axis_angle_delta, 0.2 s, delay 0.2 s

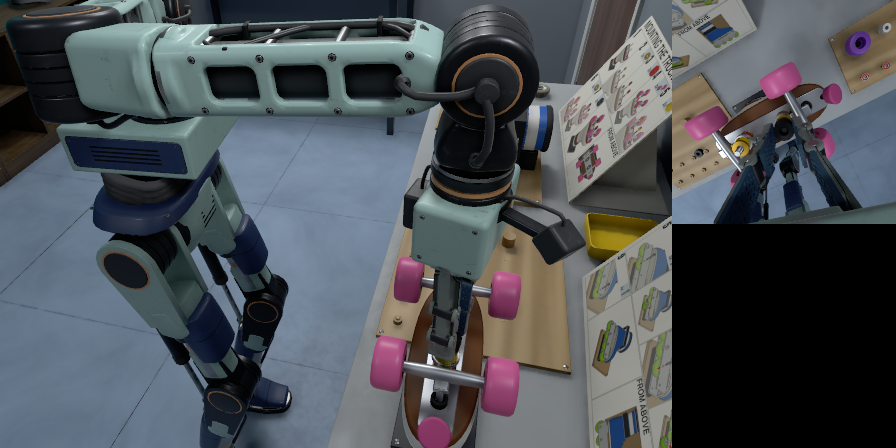R 495 -376 255, 0 0 -100, -33 -94 -1, 26. Base. Camera 462 -741 684, -17 76 -63, 98 18 -4

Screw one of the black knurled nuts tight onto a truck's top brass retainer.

position: 0.0 -0.1 0.0; rotation: 0.00 0.00 -1.00 48.6; gripper: 0.0
base: 0.0 0.0 0.0
